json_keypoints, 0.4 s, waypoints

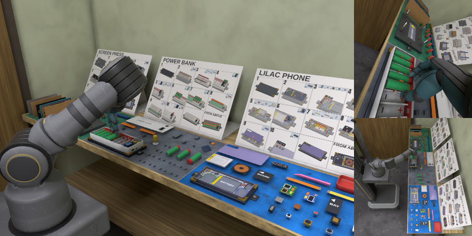R 465 203 52, -2 -8 -100, 47 88 -8, 37, tips 13 14 105, 18 64 106, 3 64 105. Base. Camera -184 -594 494, 74 57 -37, 60 -80 -2
{"arm": {"points": [466.4, 213.4, 171.7, 451.3, 178.2, 54.5, 477.9, 228.2, 49.9], "thumb": [12.8, 14.3, 104.5], "index": [18.2, 63.7, 105.7], "middle": [2.9, 63.8, 105.3]}, "base": [0.0, 0.0, 0.000]}

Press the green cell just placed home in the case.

{"arm": {"points": [504.0, 216.9, 163.1, 456.8, 196.6, 50.6, 511.3, 219.1, 39.7], "thumb": [12.7, 13.3, 104.5], "index": [18.1, 65.5, 105.7], "middle": [3.0, 65.4, 105.3]}, "base": [0.0, 0.9, 0.000]}
